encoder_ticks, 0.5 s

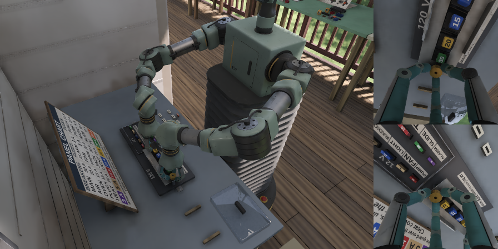R joints 77 13 -87 82 -137 107 103, 525 -20 75, -1 0 -100, -38 93 0, 25, tips 0 -20 147, 17 10 147, -18 10 147. L joints 94 31 -115 96 -111 79 -86, 512 168 75, 0 0 -100, -61 -79 0, 24, tips 0 20 147, 17 -10 147, -18 -10 147. Torso joints 388. Base. Camera 726 704 901, -33 -64 -69, -89 46 -1
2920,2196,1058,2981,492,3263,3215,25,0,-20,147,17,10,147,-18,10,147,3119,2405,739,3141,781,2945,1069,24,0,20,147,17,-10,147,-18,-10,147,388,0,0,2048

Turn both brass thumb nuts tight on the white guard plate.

2920,2196,1058,2982,492,3263,3216,5,0,1,135,-8,-5,129,10,-5,129,3119,2405,739,3142,780,2945,1070,18,0,-10,128,-19,11,118,18,11,118,388,0,0,2048
